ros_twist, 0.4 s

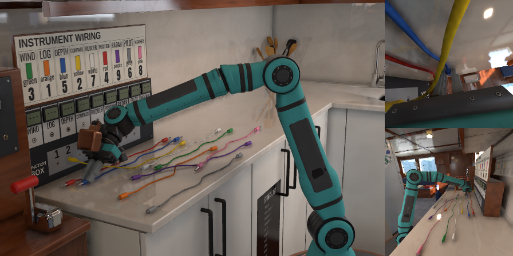R 734 512 16, 4 76 -64, -100 6 0, 12. Camera -210 1647 541, 44 -86 -25, -89 -45 -2

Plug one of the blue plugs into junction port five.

twist: {linear: {x: 0.000, y: -0.007, z: 0.039}, angular: {x: 0.00, y: 0.00, z: 0.00}}
gripper: {position: 0.000}
